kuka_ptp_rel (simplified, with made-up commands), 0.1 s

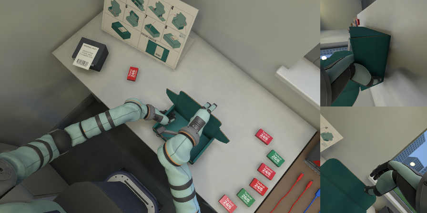R joints 45 9 -34 101 7 -90 73, 580 -19 285, 57 0 -82, 82 3 57, 30, tips 13 18 105, 18 61 105, 3 61 105. L joints 25 15 -21 76 64 -47 -85, 557 103 24, 71 1 -71, -2 100 0, 5, tips 13 -28 104, 18 -45 104, 4 -46 105. Torso joints 311. Base. Camera 320 -52 1058, 22 19 -96, 68 -73 1

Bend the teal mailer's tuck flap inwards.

R: PTP_REL {A1 0.68, A2 1.59, A3 -1.78, A4 -1.50, A5 0.29, A6 1.35, A7 2.29}
R: GRIP(29.7)
L: GRIP(0.0)
L: SET_index({index_x -0.6, index_y -1.0, index_z 0.0})
